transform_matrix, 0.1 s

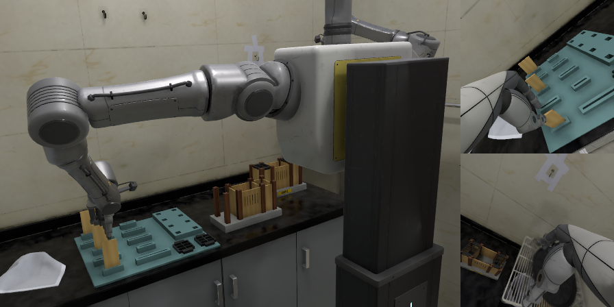R 634 -479 533, 0 0 -100, 99 -14 0, 104, tips 9 -10 133, 25 112 135, 7 113 135, -11 113 131. L 503 499 146, -1 0 -100, -100 1 1, 5, tips 16 -35 134, 17 -66 135, 7 -47 80, -11 -43 71. Base. Camera -608 692 647, 84 -48 -25, -51 -86 -5
right matrix: 0.140 0.990 0.003 0.634 0.990 -0.140 0.000 -0.479 0.000 0.003 -1.000 0.533; gripper: 0.104; thumb: 0.009 -0.010 0.133; index: 0.025 0.112 0.135; middle: 0.007 0.113 0.135; ring: -0.011 0.113 0.131
left matrix: -0.008 -1.000 -0.005 0.503 -1.000 0.008 -0.003 0.499 0.003 0.005 -1.000 0.146; gripper: 0.005; thumb: 0.016 -0.035 0.134; index: 0.017 -0.066 0.135; middle: 0.007 -0.047 0.080; ring: -0.011 -0.043 0.071
base: 0.000 0.000 0.000

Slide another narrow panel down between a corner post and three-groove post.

right matrix: 0.140 0.990 0.003 0.634 0.990 -0.140 0.001 -0.479 0.001 0.003 -1.000 0.533
left matrix: -0.008 -1.000 0.002 0.502 -1.000 0.008 -0.005 0.500 0.005 -0.002 -1.000 0.125; gripper: 0.001; thumb: 0.016 -0.038 0.134; index: 0.017 -0.061 0.135
